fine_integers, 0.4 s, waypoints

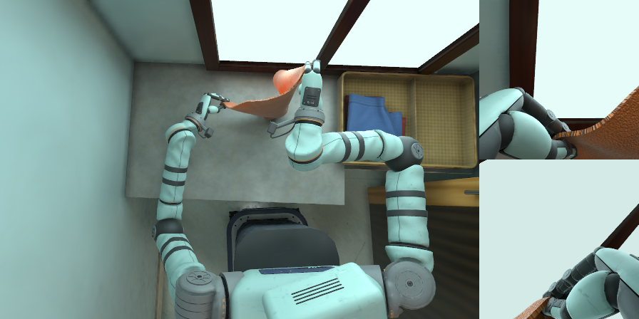R 575 -39 1217, 77 -19 -61, 60 -10 79, 0, tips 13 32 105, 18 41 105, 4 38 105. L 593 164 890, 18 -79 -58, -98 -12 -14, 0, tips 11 -31 105, 18 -42 106, 4 -40 106. Base. Camera 280 139 1989, 11 -1 -99, -5 -100 0
57519,-3888,121741,17928,14711,6894,0,1319,3173,10468,1785,4089,10510,367,3782,10517,59259,16441,88983,17551,-16628,10336,0,1142,-3088,10536,1802,-4220,10554,360,-3974,10608,0,0,0

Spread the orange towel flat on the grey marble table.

57547,-8041,119256,18335,15468,6298,0,1714,6623,8516,1476,1801,9146,457,2633,9826,59844,18622,92150,18848,-18303,9837,24,1755,-6916,8376,1499,-1804,9181,455,-2693,9814,2,-16,-4
